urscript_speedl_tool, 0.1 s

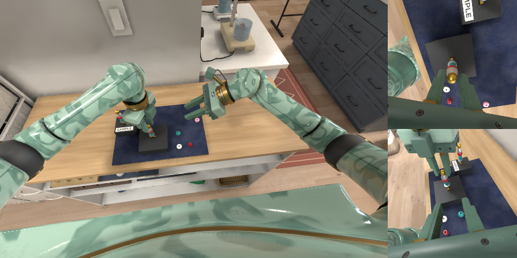R -17 442 336, -82 57 -3, -5 -2 100, 34. L -163 490 310, 0 100 0, 30 0 95, 25. Base. Camera 621, 0 86 52, 100 0 0

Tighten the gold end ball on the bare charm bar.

speedl(in_tool([0.000, 0.000, 0.000, 0.00, 0.00, 0.00]), a=5) # right
rq_move(177) # right
speedl(in_tool([-0.001, -0.004, -0.001, -0.01, 0.00, -2.01]), a=5) # left
rq_move(198) # left
set_base([0.000, 0.000, 0.00])
